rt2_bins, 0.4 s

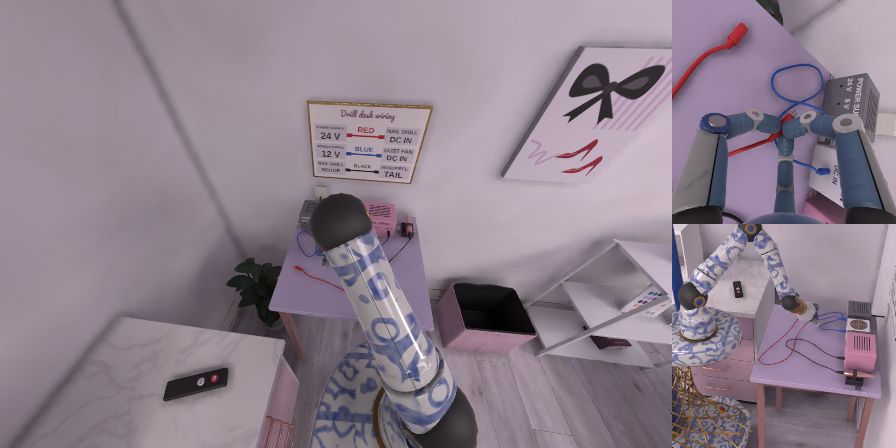R 545 232 55, 45 58 -68, 89 -25 38, 6, tips 0 -13 133, 6 3 128, -10 8 133. Base. Head 4 46. Camera 21 156 744, 70 4 -72, 6 -100 0

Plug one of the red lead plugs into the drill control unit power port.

0 143 85 132 145 113 74 255 128 128 128 127 127 128 128 127 127 128 128 128 128 128
